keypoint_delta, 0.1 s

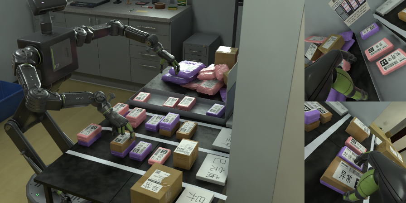R -164 986 1590, 7 100 -3, 90 -7 -44, 84, tips 15 -3 124, 23 96 125, 6 96 125, -10 40 66, -21 39 59. L 90 891 2182, 7 100 -2, -92 8 37, 88, tips 15 5 125, 24 -98 126, 7 -98 125, -10 -40 66, -21 -39 59. Base. Camera 1073, -1 45 89, 100 2 0

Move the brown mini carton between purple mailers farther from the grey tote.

R501526499503500497496501502t500499500i500500500m500500500r500500500l500500500 L500500500500500499500500499t500500500m500500500r500500500l500500500 B500500500
